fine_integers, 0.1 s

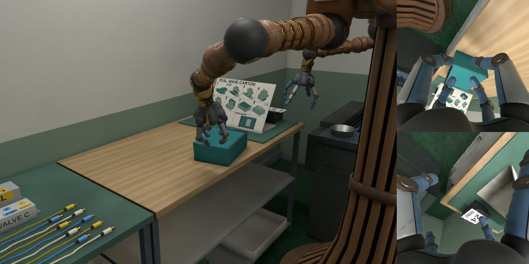R 518 -334 179, 15 2 -99, 98 12 15, 148, tips 0 -87 179, 146 0 158, 0 81 179, -144 0 159. L 444 419 170, 13 -38 -92, 3 93 -38, 59, tips 0 40 179, 39 0 179, 0 -39 179, -39 0 179. Base. Camera -473 1322 642, 71 -63 -33, -67 -75 -1
51803,-33395,17921,20150,22745,1815,14801,0,-8686,17914,14606,11,15757,-18,8075,17905,-14448,0,15903,44445,41865,17004,25,29466,-5816,5929,0,3953,17865,3929,18,17858,-36,-3936,17896,-3934,32,17864,0,0,0

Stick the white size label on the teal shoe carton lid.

53719,-35822,17679,20013,22595,2093,13052,0,-7886,17914,14601,12,15771,-18,6875,17905,-14526,0,15844,44433,41870,17011,28,29464,-5819,5922,0,3889,17864,3940,19,17853,-36,-3862,17891,-3905,32,17859,-2,-2,-5
